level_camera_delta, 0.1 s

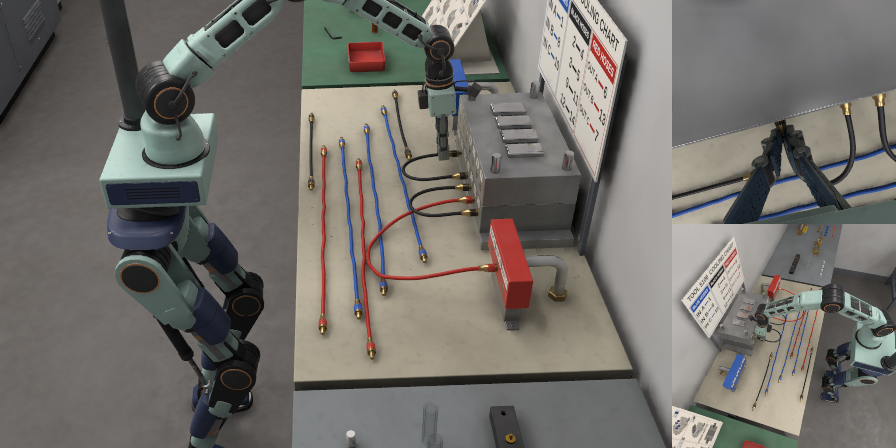R 231 1030 1608, 10 100 -1, 2 -1 -100, 9. Base. Camera 1095, -2 61 79, 100 3 0

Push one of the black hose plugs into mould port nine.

R515498499500500498491 B500500500
